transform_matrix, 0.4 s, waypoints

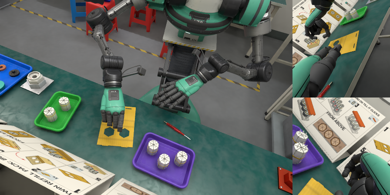R 637 -210 876, 31 13 -94, 89 30 34, 16, tips 17 25 106, 17 69 107, 6 44 74, -10 40 66, -22 39 60. L 433 -32 855, 8 -19 -98, -63 75 -19, 30, tips 55 -104 74, 27 -144 97, 5 -153 102, -17 -145 97, -39 -121 88. Base. Camera 994 -105 1470, -65 -5 -75, -20 97 11
right matrix: -0.328 0.892 0.311 0.637 0.944 0.300 0.134 -0.210 0.026 0.337 -0.941 0.876; gripper: 0.016; thumb: 0.017 0.025 0.106; index: 0.017 0.069 0.107; middle: 0.006 0.044 0.074; ring: -0.010 0.040 0.066; little: -0.022 0.039 0.060
left matrix: -0.769 -0.634 0.080 0.433 -0.636 0.748 -0.187 -0.032 0.059 -0.195 -0.979 0.855; gripper: 0.030; thumb: 0.055 -0.104 0.074; index: 0.027 -0.144 0.097; middle: 0.005 -0.153 0.102; ring: -0.017 -0.145 0.097; little: -0.039 -0.121 0.088
base: 0.000 0.000 0.000

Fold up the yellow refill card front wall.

right matrix: -0.377 0.891 0.253 0.651 0.925 0.376 0.054 -0.199 -0.047 0.254 -0.966 0.852; index: 0.017 0.069 0.108; middle: 0.006 0.044 0.075; ring: -0.010 0.040 0.065; little: -0.021 0.039 0.060
left matrix: -0.786 -0.610 0.100 0.432 -0.618 0.778 -0.116 -0.030 -0.008 -0.153 -0.988 0.844; middle: 0.005 -0.154 0.102; ring: -0.017 -0.145 0.098; little: -0.039 -0.123 0.085
